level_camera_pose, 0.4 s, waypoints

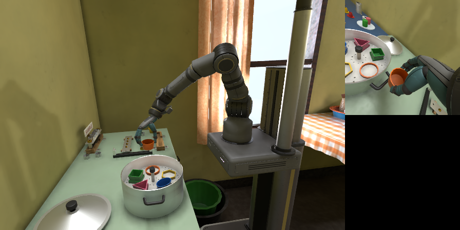R -121 341 746, 10 97 -24, -93 0 -36, 49, tips 13 9 105, 18 70 105, 3 70 105. Base. Camera 493, -1 29 96, 100 4 0
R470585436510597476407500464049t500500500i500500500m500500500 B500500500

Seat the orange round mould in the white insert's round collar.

R475584415510597476407500462034t500506500i500496500m500498499
